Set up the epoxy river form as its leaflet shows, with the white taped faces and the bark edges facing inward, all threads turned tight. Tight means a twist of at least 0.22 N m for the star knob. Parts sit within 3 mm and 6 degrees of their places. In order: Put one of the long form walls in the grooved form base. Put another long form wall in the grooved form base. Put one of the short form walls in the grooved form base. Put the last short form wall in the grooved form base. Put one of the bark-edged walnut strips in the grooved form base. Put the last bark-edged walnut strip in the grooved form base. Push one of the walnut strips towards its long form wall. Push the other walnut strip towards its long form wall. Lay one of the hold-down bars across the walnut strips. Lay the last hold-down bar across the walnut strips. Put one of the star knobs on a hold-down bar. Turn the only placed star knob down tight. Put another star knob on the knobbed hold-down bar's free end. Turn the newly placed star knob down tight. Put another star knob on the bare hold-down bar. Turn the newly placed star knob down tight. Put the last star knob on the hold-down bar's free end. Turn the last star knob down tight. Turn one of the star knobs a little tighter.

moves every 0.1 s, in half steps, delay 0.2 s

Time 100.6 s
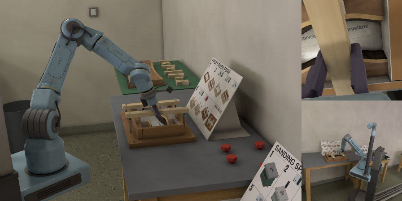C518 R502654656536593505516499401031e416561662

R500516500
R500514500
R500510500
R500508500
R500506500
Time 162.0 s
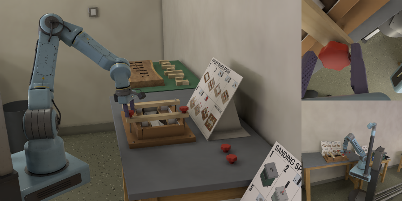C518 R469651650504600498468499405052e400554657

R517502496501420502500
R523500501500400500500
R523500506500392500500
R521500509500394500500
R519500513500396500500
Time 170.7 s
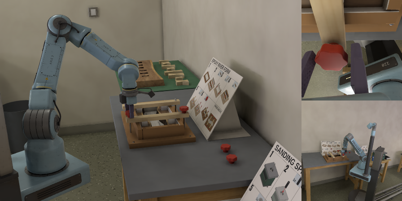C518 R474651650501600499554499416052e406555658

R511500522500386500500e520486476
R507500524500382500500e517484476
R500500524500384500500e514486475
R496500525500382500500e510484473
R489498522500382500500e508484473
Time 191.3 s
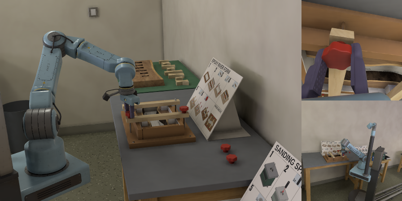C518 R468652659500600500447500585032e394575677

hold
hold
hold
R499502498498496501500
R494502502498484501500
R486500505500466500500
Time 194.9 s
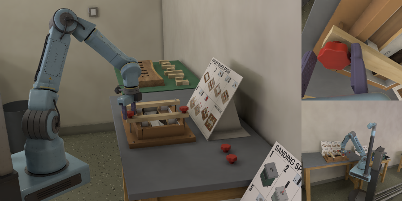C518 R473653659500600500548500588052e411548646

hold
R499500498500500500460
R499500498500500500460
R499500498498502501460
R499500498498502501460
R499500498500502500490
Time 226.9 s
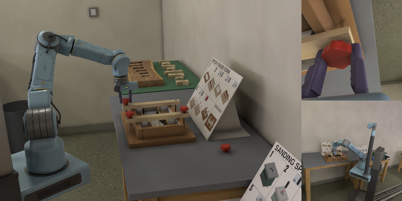C518 R459651700501600500400501506032e385575677

R503504505500554500500e498518511
hold
hold
hold
R499504498500500500519
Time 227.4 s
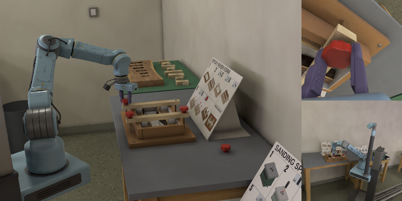C518 R460652702501600500416501553033e384579680

hold
hold
hold
R502500499
hold
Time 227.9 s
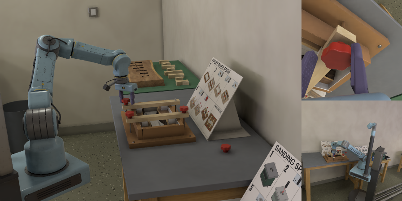C518 R460652702501600500416501553052e384579680

R497500500500492500500
R488498501500478500500
R484498499500456500500
R489498491500430500500e497478485
R495500482500414500500
R499500478500410500500
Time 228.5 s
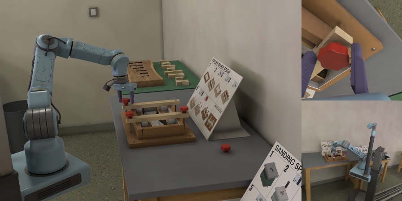C518 R457652702501600500405501531052e383576678

R502500482500408500500
R505500482500408500500
R510500483500408500500e510488493
R513500484500408500500e513492494
R515500487500406500500e517488493
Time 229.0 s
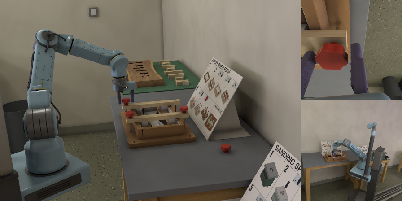C518 R458652697500600500415500448052e385572675

R516500488500406500500e520486491
R519500492500406500500e523488491
R519500496500402500500e526490492
R522498499500402500500e529488492
R522500504500402500500e529490492
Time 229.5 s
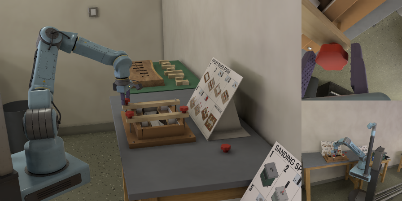C518 R462652694500600499488499401052e391568673

R520500508500400500500e529494492
R518500512500396500500e527494493
R516500516501396502500e527494493
R513500518501394502500
R509500520500390500500
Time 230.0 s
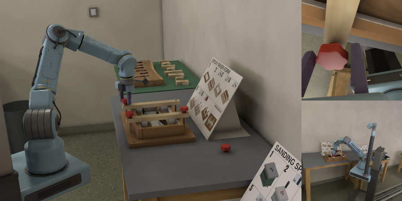C518 R468652696500600499575499434052e398566671

R504500524500388500500
R500500524500388500500
R494500523500388500500
R488500521500388500500
R487500519500388500500e508490490
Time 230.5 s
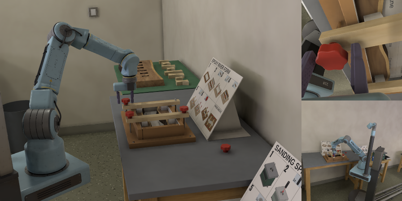C518 R469652702500600499595500533052e404564668

R482498515500386500500e506488488
R478500511500394500500e506486484
R483500497500420500500
R489500488500448500500
R494500492500474500500
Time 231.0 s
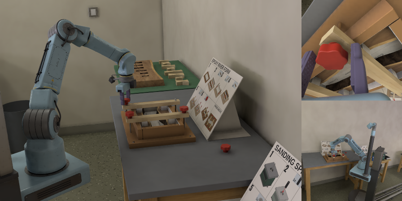C518 R464652706501600500522500598052e406560663

R498500497
hold
hold
R500500500500500500460
R500500500500500500460
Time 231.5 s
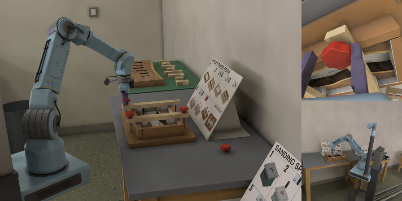C518 R463652704501600500504500600052e406559662

R500500500500500500460
R500500500500500500460
R500500500500500500466
hold
R504500499500526500500
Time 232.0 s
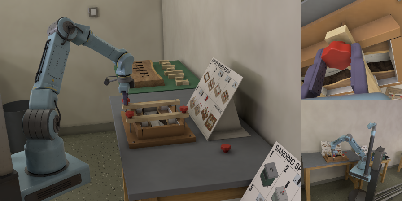C518 R463652704501600500504500600033e406559662

R510500498500570500500
R513500494500600500500
R513500491500608500500
R512500489500610500500
R508500487500606500500
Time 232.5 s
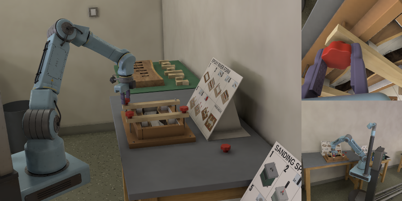C518 R466652703501600499565500576033e404562665

R505500487500608500500e481514518
R502500486500608500500e480514517
R500500486500608500500e482512513
R497500485500608500500e481510511
R494500487500608500500e476514514
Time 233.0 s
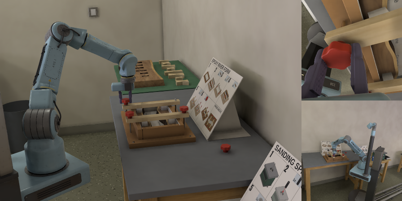C518 R467652699500600499599500483033e400565669

R490500490500606500500e473518517
R489500491500604500500e473516514
R488500494500602500500e478512511
R488500496500600500500e480510509
R487500499500600500500e479510508
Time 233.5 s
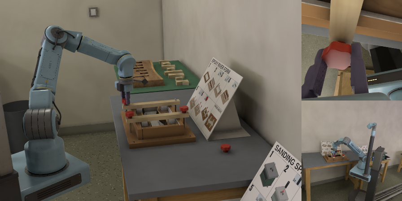C518 R465652696500600500539500408032e393569673

R487500502500600500500e479512508
R488500504500598500500
R487500506500598500500
R491500509500596500500
R492500510500596500500
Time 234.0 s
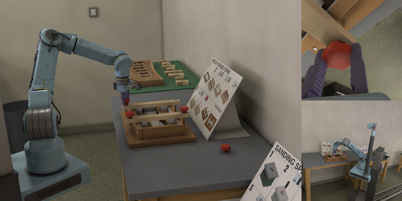C518 R461652696500600500448500414032e388572675

R494500512500596500500
R496500512500596500500e489516512
R499500513500594500500e492518513
R499500513500592500500e495514511
R502500513500590500500e499514508
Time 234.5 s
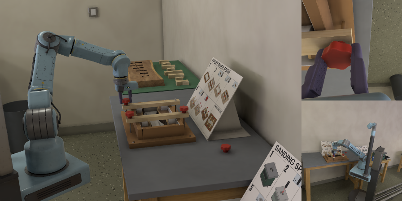C518 R459652699501600500401501488032e384576678

R505500511500590500500e499520513
R504500509500574500500e499520513
R503500505500538500500
hold
hold
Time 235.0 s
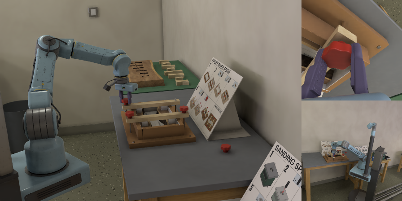C518 R460652702501600500416501554033e384580680

R500500500500500500519
hold
hold
hold
R500500500500498500500
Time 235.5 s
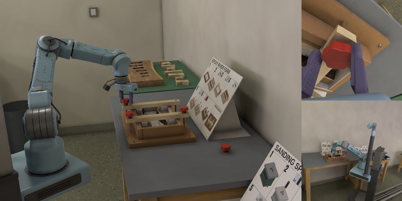C518 R460652702501600500416501554052e384580680

R494500502500486500500
R484500502500468500500
R484500494500444500500e492482489
R492500486500422500500
R499500481500412500500
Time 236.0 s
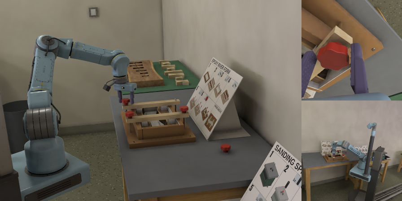C518 R457652702501600500405501532052e382578679

R499500481500410500500
R503498480500408500500
R506500481500410500500e507490493
R510500483500410500500
R512500486500410500500
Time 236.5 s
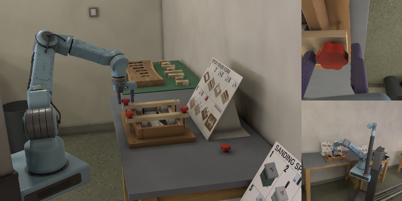C518 R458652697500600500414500449052e384573676

R515500487500408500500
R518500490500406500500
R520498493500406500500e523492494
R522500497500406500500e522494497
R520500501500400500500e525492494
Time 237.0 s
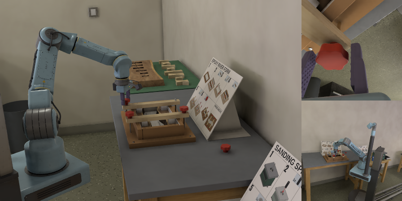C518 R462652694500600499484500401052e389570674

R521500505500400500500e527492493
R519500509500400500500e527494493
R519500513501396502500e527494493
R516500516501394502500
R511500519500392500500
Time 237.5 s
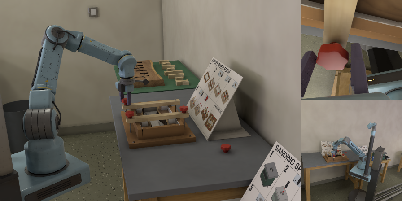C518 R468652696500600499572499431052e397568672

R508500521500390500500
R504500524500390500500
R499500523500390500500
R492500523500388500500e509492491
R488500521500388500500e506492491
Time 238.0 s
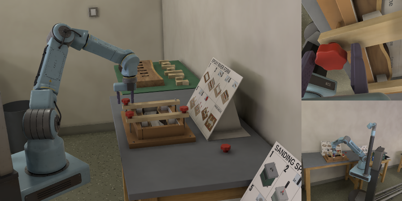C518 R469652702500600499596500528052e403566670

R484500519500388500500e506488488
R480498514500388500500
R480498507500400500500
R484500494500428500500
R490500490500456500500
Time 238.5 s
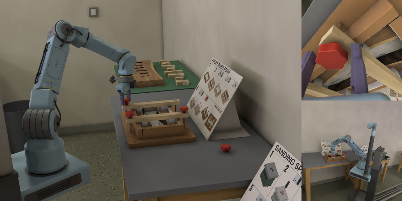C518 R465652706501600500524500597052e404562666

R495500493500482500500
hold
hold
R500500500500500500460
R500500500500500500460
R500500500500500500460
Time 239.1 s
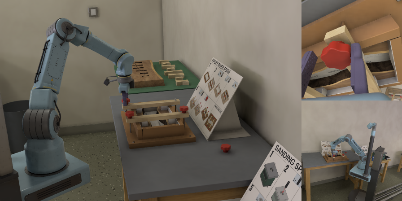C518 R463652704501600500505500600052e405560664

R500500500500500500460
R500500500500500500490
R500500500500500500490
R501500502500504500490
R504500499500538500500
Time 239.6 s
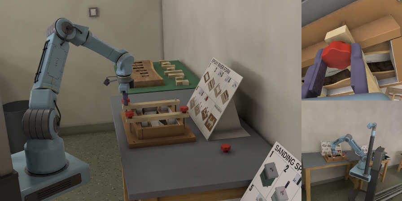C518 R463652704501600500504500600033e405560664

R511500495500580500500
R513500494500604500500
R512500489500608500500e486518522
R509500489500608500500e485518520
R507500485500608500500e486516515
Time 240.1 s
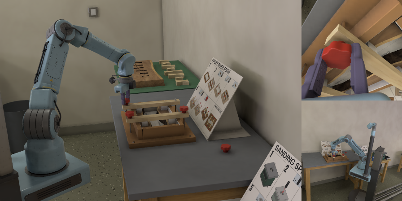C518 R466652703501600500561500579032e402563667

R504500485500608500500e485514513
R501500484500610500500
R498500484500610500500e480514514
R495500486500604500500e475518517
R494500487500604500500e478514513
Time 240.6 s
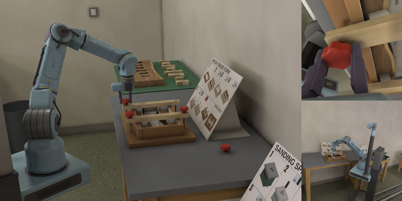C518 R467652699500600499599500487032e398567671

R490500490500604500500e480510509
R489500491500604500500e479510508
R488500494500602500500e479510508
R487500495500600500500e479508508
R487500499500600500500e479510508
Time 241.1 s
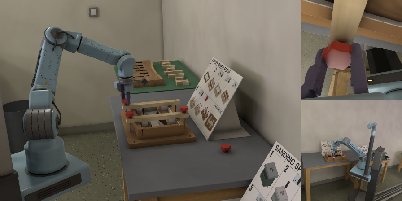C518 R465652696500600499544499410032e392571674

R487500502500600500500
R488500504500600500500
R489500505500596500500
R490500507500596500500
R492500510500596500500
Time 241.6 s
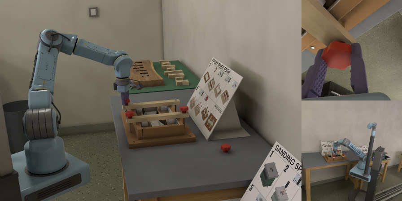C518 R461652696500600500452500412032e387573676

R494500512500594500500e486516512
R496500512500594500500e489518512
R498500511500594500500
R501500512500592500500
R504500512500592500500
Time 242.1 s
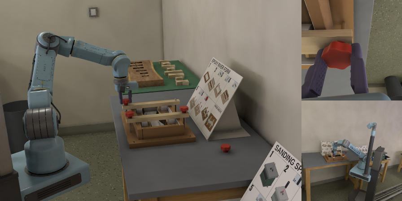C518 R459652699501600500402501483032e384577678

R505500511500592500500e498522514
R505500507500568500500e496524515
R502500503500528500500
hold
hold
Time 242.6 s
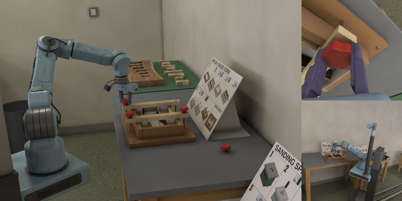C518 R460652702501600500415501553032e383581681

R500500500500500500519
hold
hold
hold
hold
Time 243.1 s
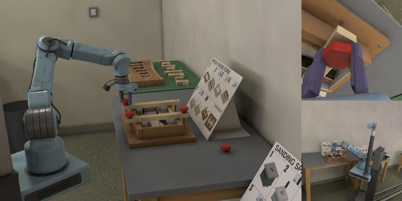C518 R460652702501600500416501554045e383581681

hold
R499500498500498500500
R491500501500484500500
R484500502500464500500
R485500493500438500500e494478485
R493500483500420500500e510458473
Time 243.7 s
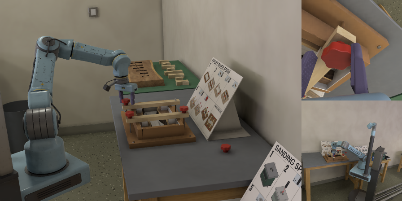C518 R458652702501600500411501546052e382580680

R498500480500412500500e513462474
R502500482499410498500
R505500482499408498500
R509498481500408500500
R512500482500406500500
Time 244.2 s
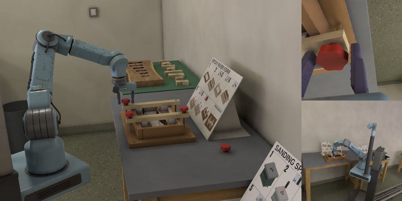C518 R457652698501600500405501470052e384572675

R514500485500406500500
R515500487500406500500e520488493
R518498490500406500500
R518500495500404500500
R522500499500400500500
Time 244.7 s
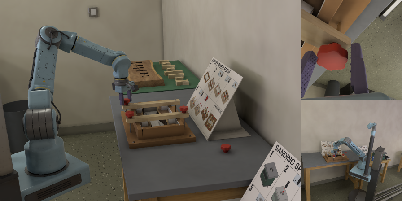C518 R461652694501600500463500407052e390567672

R521500502500398500500
R522500507500398500500
R521500509500396500500
R518500515500392500500e528498495
R514498520500390500500
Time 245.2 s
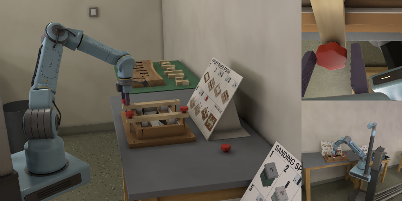C518 R467652694501600500555499417052e398564669

R511500522500390500500
R506500523500388500500
R500500524500388500500
R493500517498410501500
R487500506500440500500
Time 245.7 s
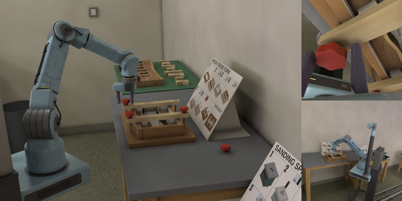C518 R469652700501600500600499507052e405563667

R486500500500468500500
R492498499500488500500
R498500501
hold
R498500501500500500460
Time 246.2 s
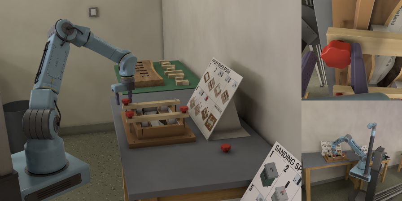C518 R467652702501600500589499546052e405561665

R500500500500500500460
R500500500500500500460
R500500500500502500460
R500500500500502500490
R500500500500500500490
R500500500500500500490
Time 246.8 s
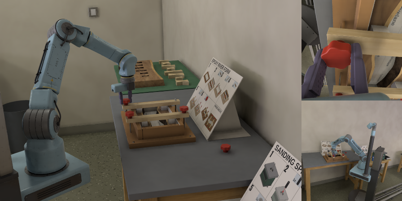C518 R467652702501600500589499546033e405561665

R500500497500534500500
R501502492500578500500
R499502488500602500500
R498502487500610500500e475514517
R494502487500608500500e475514517
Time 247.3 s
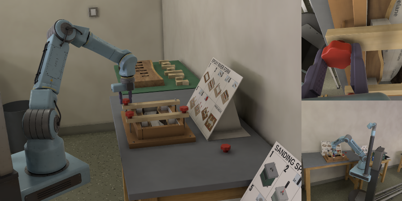C518 R467652700501600499600499509032e403563667

R492502489500608500500e476512514
R489502491500608500500e476512512
R488502494500606500500e476512512
R487502495500604500500e469520519
R486502498500604500500e469520519
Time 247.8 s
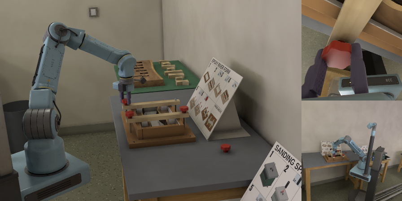C518 R465652696500600499560499420032e396566670

R486502500500600500500e473516514
R488502504500600500500e476514512
R487502506500600500500e478514511
R489502508500598500500
R490502510500596500500
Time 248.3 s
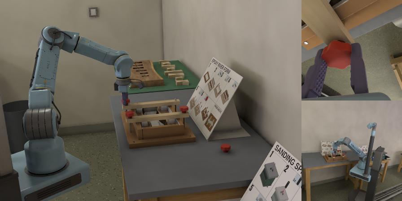C518 R462652696500600500468500405032e389570674

R492502510500594500500
R494502512500594500500
R496502512500598500500
R499502513499596498500e490520514
R499502513499594498500e490522514
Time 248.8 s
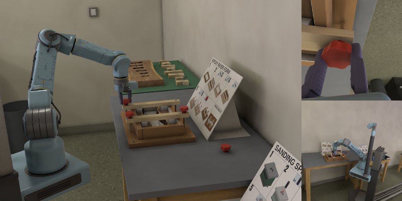C518 R459652699500600500405500468032e386573676

R502502513500594500500e493524515
R504502512500592500500e494526516
R503502508500560500500
hold
R500502500500504500500
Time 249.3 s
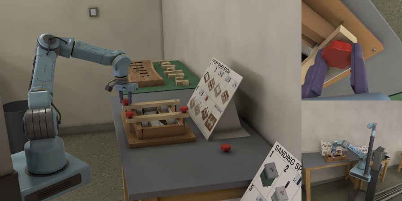C518 R460652702501600500414500551032e384579680

hold
hold
R497502500500498500519
hold
hold
